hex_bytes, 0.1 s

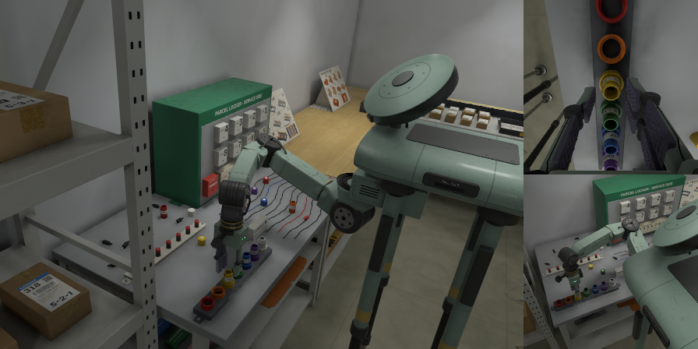R -35 771 961, 0 100 0, -88 0 48, 38. Base. Camera 857, 3 43 90, 100 -8 0

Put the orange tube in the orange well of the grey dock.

70D8077B6800800800A13800800800
